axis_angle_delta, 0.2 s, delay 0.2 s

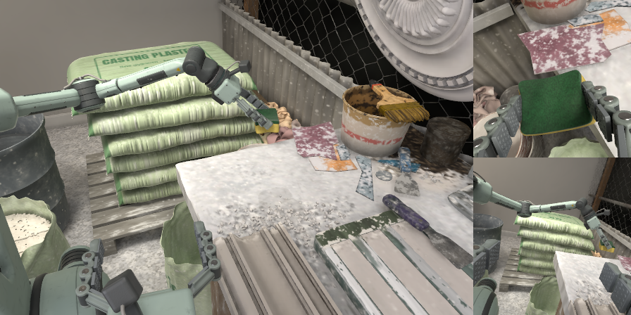R 378 -225 959, 13 99 -7, 99 -13 1, 116. L 762 234 818, 72 -24 -66, -32 -95 -1, 72. Camera 365 -567 1320, 29 75 -59, 93 -36 0

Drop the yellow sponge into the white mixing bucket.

right position: 0.0 0.0 0.0
left position: 3.3 9.0 -3.4; rotation: 0.00 -0.13 0.99 14.6; gripper: 7.2
